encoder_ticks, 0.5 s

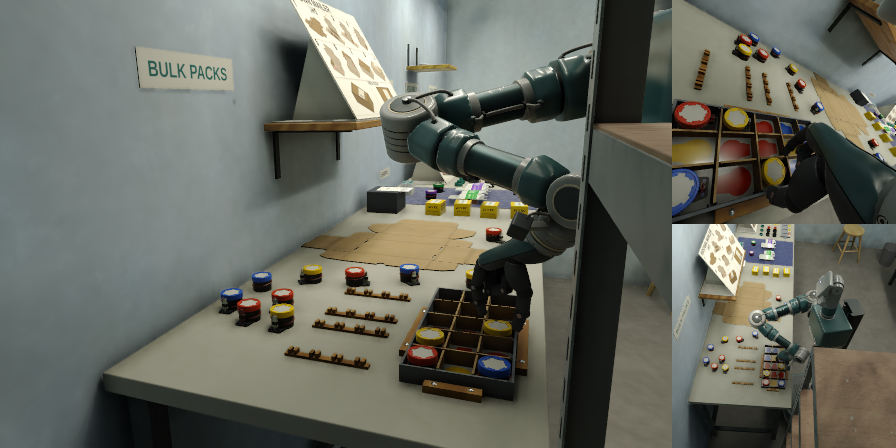R joints 80 -2 -116 129 -111 115 6, 267 19 52, 2 -1 -100, 64 -77 2, 32, tips 15 14 124, 15 77 125, 6 45 63, -10 42 56, -22 41 51. Torso joints 695. Base. Camera 427 739 367, 11 -97 -23, -99 -11 -3
2956,2028,723,3513,783,3355,2121,32,15,14,124,15,77,125,6,45,63,-10,42,56,-22,41,51,695,0,0,2048

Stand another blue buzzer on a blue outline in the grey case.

3083,2203,725,3516,742,3260,1919,31,15,15,124,15,77,125,6,44,74,-10,40,64,-21,40,57,695,0,0,2048
